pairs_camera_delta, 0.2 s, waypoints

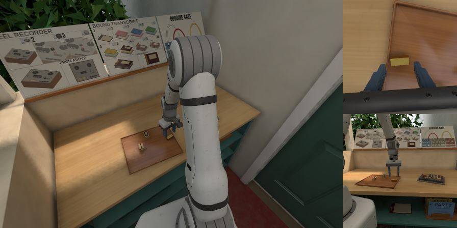R -10 109 821, -1 73 68, -77 43 -47, 54. Base. Camera 695, 0 -73 -68

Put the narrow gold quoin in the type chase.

position x=+0 y=+0 z=+1 rotation rx=-0.1 ry=+0.0 rz=-0.2 | base forward=+0 left=+0 turn_left=+0.0
